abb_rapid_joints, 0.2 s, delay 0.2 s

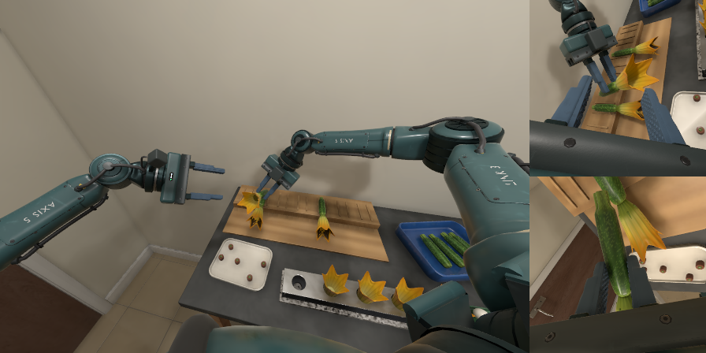R joints 97 47 -111 87 -54 52 73, 528 -160 143, 7 57 -82, -73 -53 -43, 22. L joints 67 36 -65 97 -61 49 -93, 477 -24 254, -1 -93 -37, -72 27 -64, 56. Torso joints 455. Base. Head -18 37. Camera 112 -27 537, 76 -25 -60, -31 -95 0
T_ROB_R: MoveAbsJ [96.9,47.2,-110.5,87.4,-54.2,52.2,72.7], vmax, fine, tool0;
T_ROB_R: g_MoveTo 22.4;
T_ROB_L: MoveAbsJ [66.7,36.2,-65.1,96.7,-61.3,49.3,-93.1], vmax, fine, tool0;
T_ROB_L: g_MoveTo 56.1;
Set_torso [455.0];
Set_base [0.0,0.0,0.0];
Set_head [-18.2,36.9];

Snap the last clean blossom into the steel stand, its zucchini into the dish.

T_ROB_R: MoveAbsJ [86.8,64.1,-101.6,96.0,-35.8,48.8,62.4], vmax, fine, tool0;
T_ROB_R: g_MoveTo 16.9;
T_ROB_L: MoveAbsJ [70.2,31.0,-72.4,102.6,-70.1,39.4,-80.8], vmax, fine, tool0;
Set_base [-0.1,-0.1,0.0];
